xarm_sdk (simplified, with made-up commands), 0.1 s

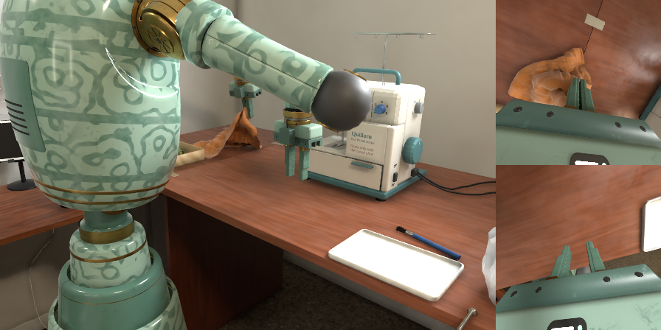R 351 -286 104, 1 -2 -100, -5 -100 2, 30. L 643 188 141, 24 1 -97, 16 -99 3, 2. Base. Camera -355 -870 416, 65 69 -31, 73 -68 0
right.set_servo_cartesian([351.1, -285.8, 104.2, 179.0, -0.7, -2.6])
right.set_gripper_position(232)
left.set_servo_cartesian([642.8, 188.0, 140.7, 178.3, -13.6, 9.9])
left.set_gripper_position(13)
base.move(0.0, 0.0, 0.0)

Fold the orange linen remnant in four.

right.set_servo_cartesian([351.1, -285.8, 104.3, 179.0, -0.7, -2.6])
left.set_servo_cartesian([631.8, 165.4, 172.1, 176.4, -12.2, 16.7])
left.set_gripper_position(30)
